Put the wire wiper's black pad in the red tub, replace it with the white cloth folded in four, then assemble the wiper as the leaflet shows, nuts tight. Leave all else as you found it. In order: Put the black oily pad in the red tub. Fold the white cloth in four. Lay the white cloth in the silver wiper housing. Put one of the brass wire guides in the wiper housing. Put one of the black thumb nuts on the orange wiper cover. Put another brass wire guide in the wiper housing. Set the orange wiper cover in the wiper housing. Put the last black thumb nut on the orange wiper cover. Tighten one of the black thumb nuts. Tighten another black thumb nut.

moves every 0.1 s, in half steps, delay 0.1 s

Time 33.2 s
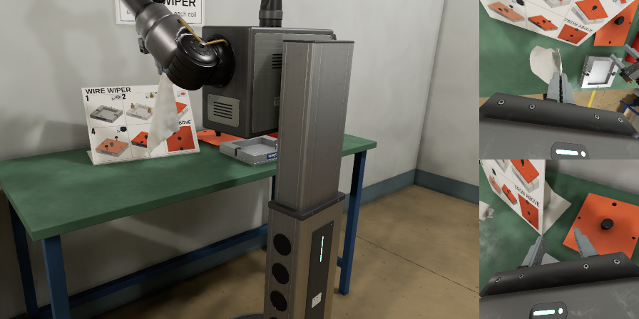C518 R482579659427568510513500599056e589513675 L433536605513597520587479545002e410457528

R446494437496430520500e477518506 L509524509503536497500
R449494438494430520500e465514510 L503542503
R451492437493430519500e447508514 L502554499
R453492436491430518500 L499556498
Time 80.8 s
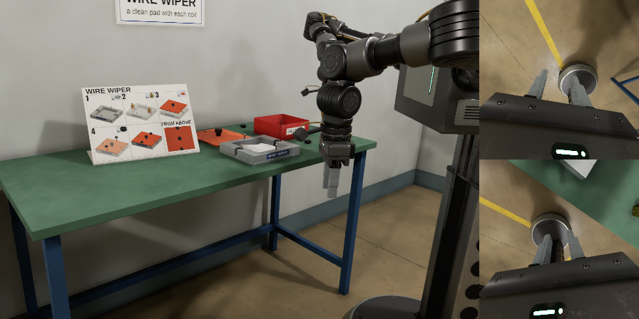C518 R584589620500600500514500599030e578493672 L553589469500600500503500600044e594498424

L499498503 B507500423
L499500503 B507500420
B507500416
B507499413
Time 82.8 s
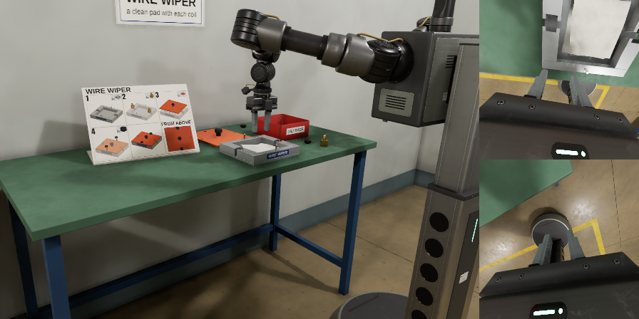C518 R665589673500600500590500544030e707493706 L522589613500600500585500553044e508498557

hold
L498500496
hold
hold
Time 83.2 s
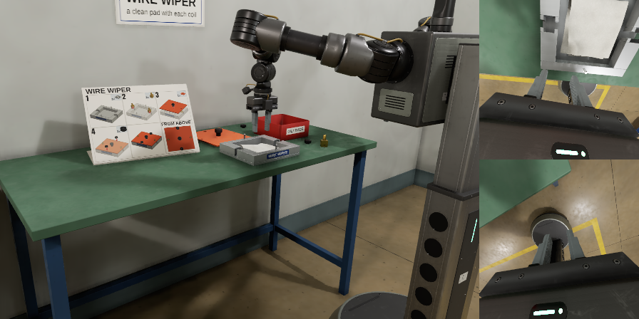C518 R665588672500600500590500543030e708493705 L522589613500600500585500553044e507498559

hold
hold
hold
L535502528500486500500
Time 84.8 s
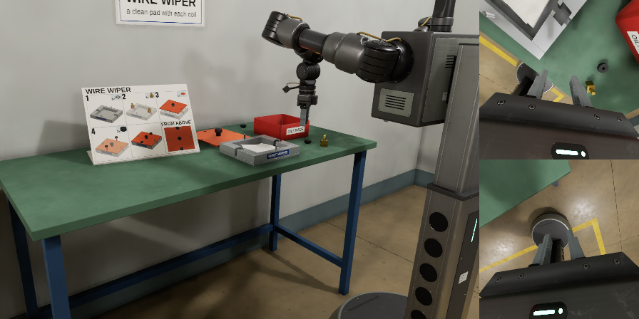C518 R665589672500600500590500543030e708493705 L571590655500600500534501594044e534497610

L596504579502464499500e591516573
L596506579502462499500e597514567
L592508574500464500500e603506560
L568518557500472500500e585506545
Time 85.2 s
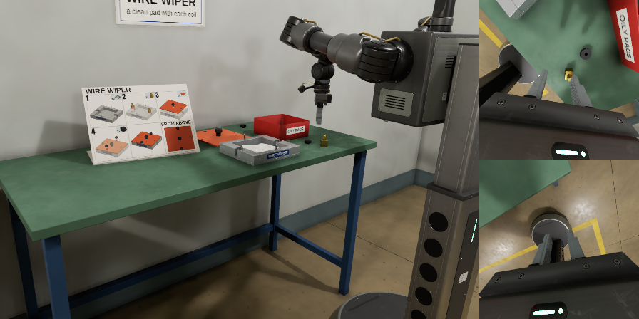C518 R665589672500600500590500543030e708492705 L589591670500600500510500599044e551500624

L543530535502484499500
L517538517
L505538506502498499500
L498526501
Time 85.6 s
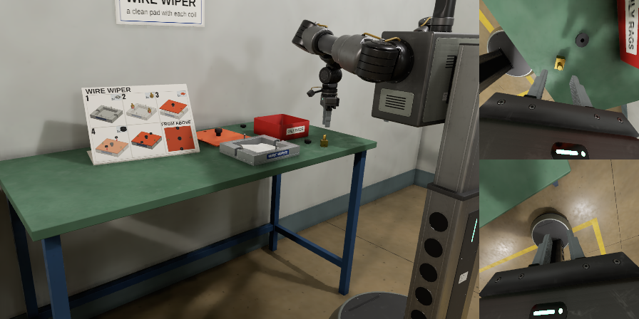C518 R665589672500600500590500543030e708493705 L597597676500600500500500600044e563503630

hold
hold
hold
hold
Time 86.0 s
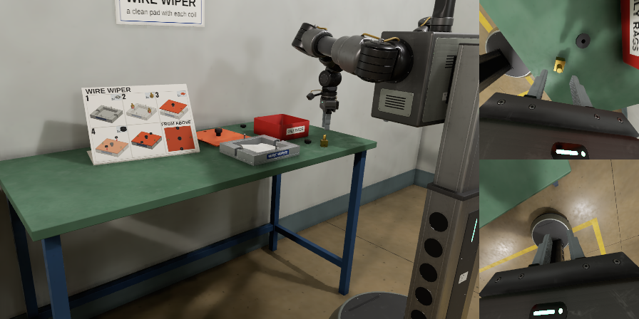C518 R665589672500600500590500543030e708493705 L597599676500600500500500600044e564505631

hold
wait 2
L499500498
hold
hold
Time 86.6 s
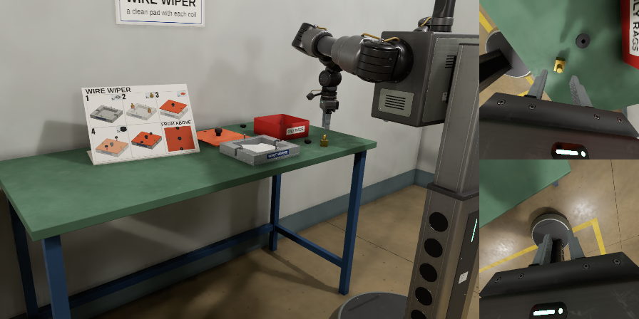C518 R665589672500600500590500543030e708493705 L597599676500600500500500600044e564505631

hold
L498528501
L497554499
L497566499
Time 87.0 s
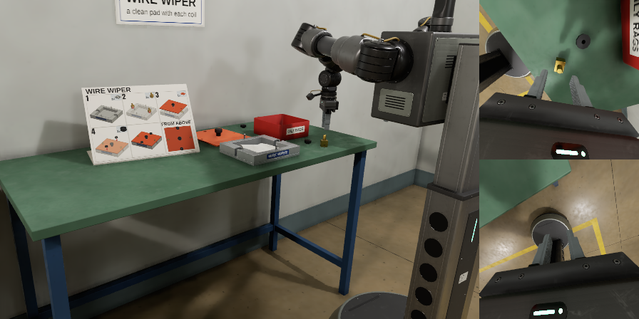C518 R665588672500600500590500543030e708493705 L597600676500600500500500600044e563506631

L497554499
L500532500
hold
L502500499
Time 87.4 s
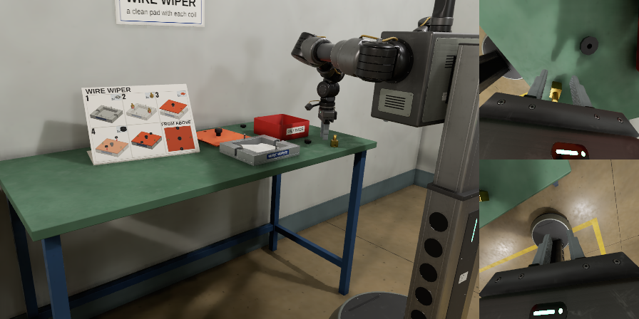C518 R665589672500600500590500543030e708493705 L596611676500600500500500600044e564514632

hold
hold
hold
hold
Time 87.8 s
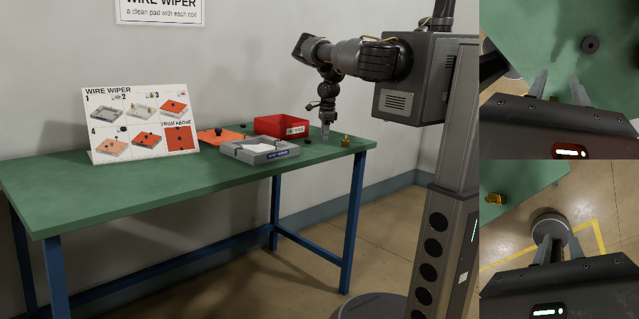C518 R665589672500600500590500543030e708493705 L597611676500600500500500600044e564514632

R527500516 L521470502
R557500533 L543444502
R578500545 L563438504
R583500545 L572458502
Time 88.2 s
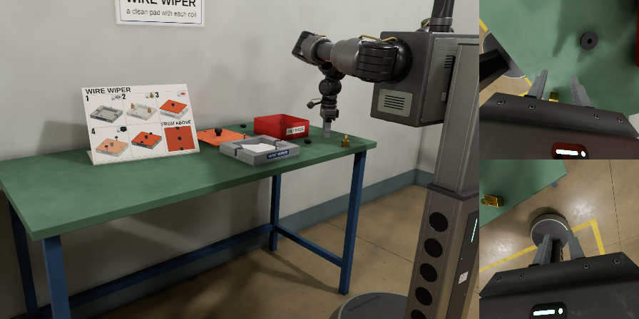C518 R669588675500600500590500543030e715494705 L599607676501600500500500600044e566511632

R579500547 L572478504
R570498542e603512474 L565490503
R544498528 L543498502
R518500511 L520500500
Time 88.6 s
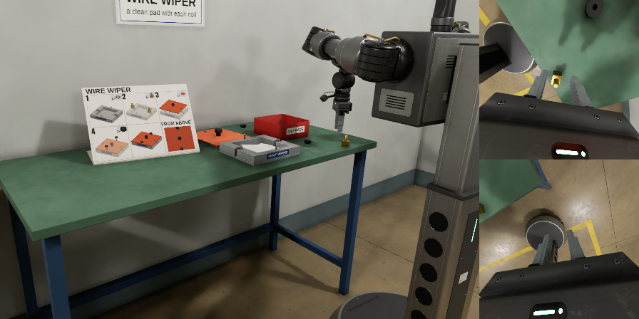C518 R684589684499600500590501543030e737497702 L613601677500600500500500600044e575508635

R503500501
hold
hold
R500500500
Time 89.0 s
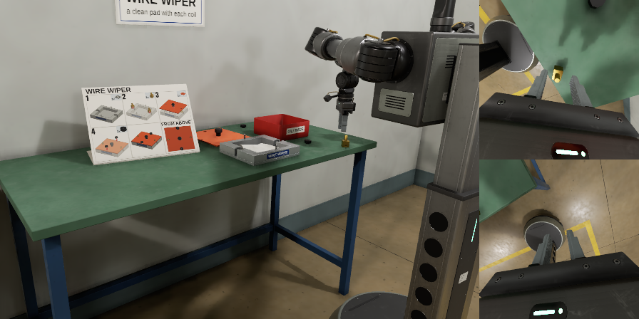C518 R687588685500600500590500543030e741497701 L615601677500600500500500600044e577508636

R503500501
R504500500 L502500499
hold
hold
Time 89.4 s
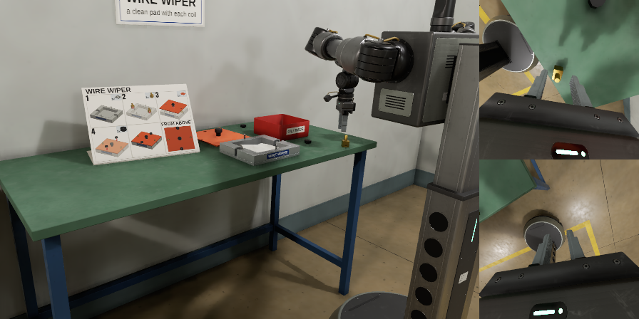C518 R687589686500600500590500543030e741497701 L616601677500600500500500600044e577508636

hold
R500500500 L522520499
L538542500
L537556498e535536510
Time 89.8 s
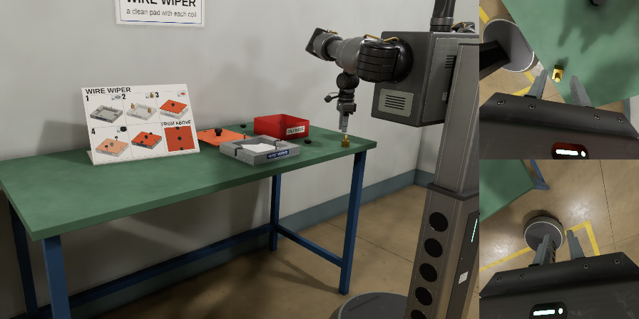C518 R687588685500600500590500543030e741497701 L618603677500600500500500600044e577509636

L518550501
L504532498
L499514498
L497502499
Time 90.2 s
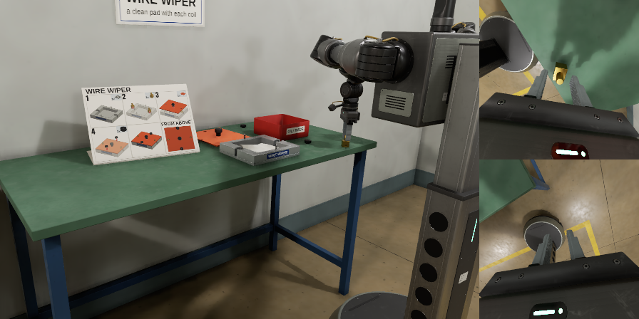C518 R687589686500600500590500543030e741497700 L621611677500600500500500600044e583515637

hold
hold
L500500500500500500460
L500500500500500500460
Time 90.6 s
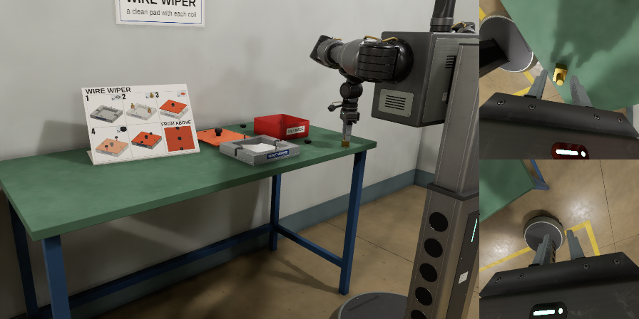C518 R687589686500600500590500543030e741497701 L621611677500600500500500600044e582515637

L500500500500500500460
L500498500500500500467
hold
hold
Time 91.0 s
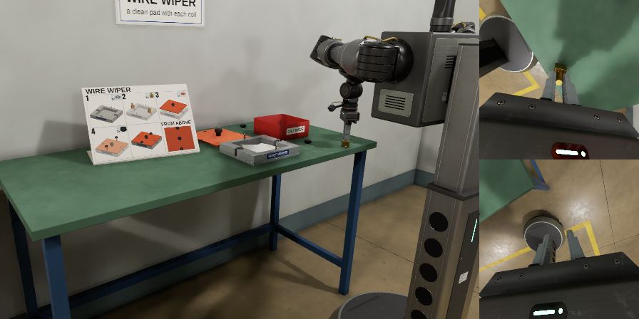C518 R687589686500600500590500543030e741497701 L621611677500600500500500600013e583516637

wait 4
L499498498
hold
hold
hold
L500454500
L497410499
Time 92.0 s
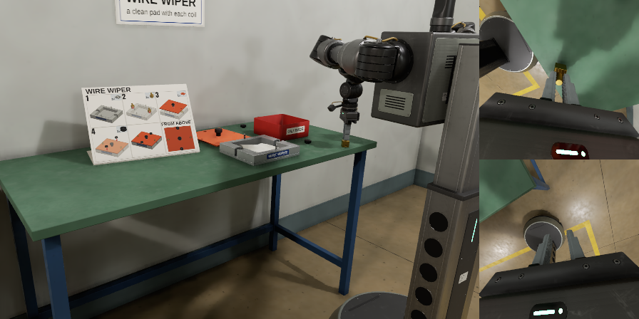C518 R687589686500600500590500543030e741497701 L621611677500600500500500600013e582515637

L480390496500506500500
L459406488500514500500
L425440482500524500500
L399472476500532500500e417460468
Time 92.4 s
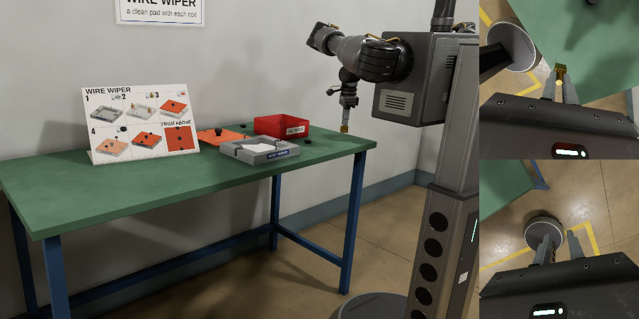C518 R687589686500600500590500543030e741497701 L616593676500600501505499600013e577503635

L384494472498536501500e407472461
L381500471500538500500e410476458
L383500471500538500500
L383498471500538500500
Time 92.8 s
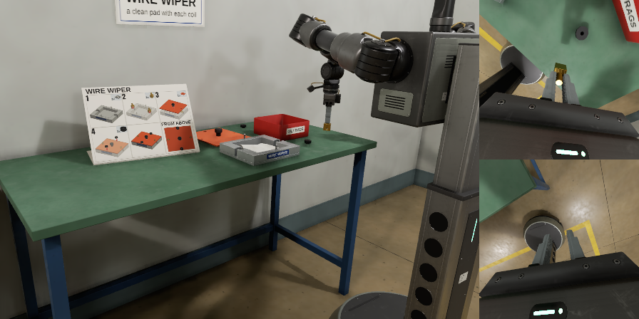C518 R687589686500600500590500543030e741497701 L595591671500600500529500596013e561497628

L382498469498538501500
L383498471498538501500
L381498471500538500500
L383498471500538500500
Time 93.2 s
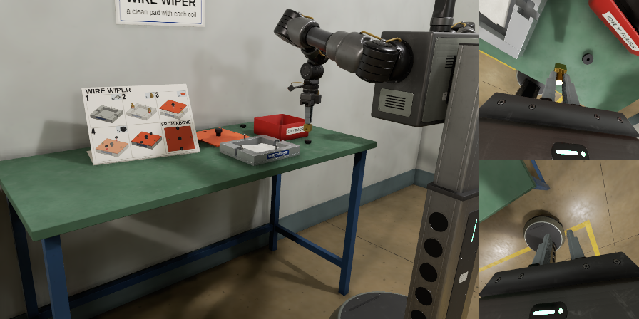C518 R687589686500600500590500543030e741497701 L573591665500600500552500585013e546495619

L382498469500538500500e444484446
L387500471500536500500e453486451
L406512477501530502500
L431526484501522502500
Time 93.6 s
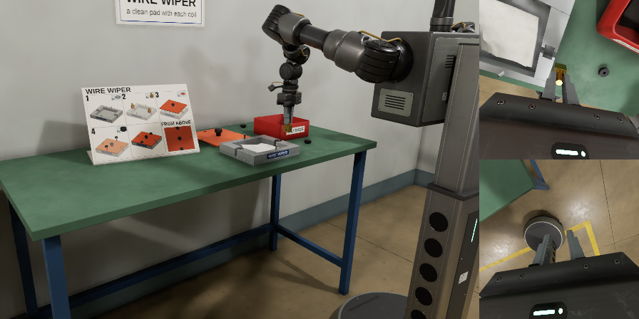C518 R687588686500600500590500543030e741497701 L551591660500600500571500570013e535492609

L463538491500514500500e478540490
L485542496500506500500
L497530499
hold
